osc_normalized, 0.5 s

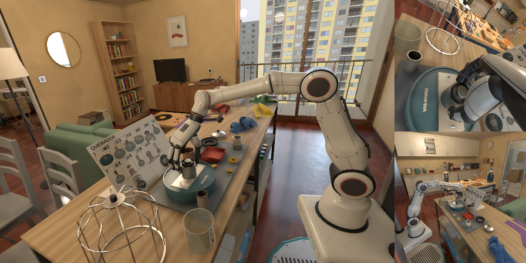R 668 -54 949, 0 0 -100, 72 70 0, 71, tips 21 20 176, 34 112 178, 9 112 178, -14 57 94, -30 55 84. Camera 455 656 1426, 20 -89 -40, -98 -18 -8

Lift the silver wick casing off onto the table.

[-0.003, 0.001, -0.030, 0.000, 0.000, 0.000, 0.15, 0.007, 0.038, -0.002, 0.000, -0.040, -0.002, 0.003, -0.031, -0.002, 0.000, 0.000, -0.006, 0.000, 0.000, 0.000]
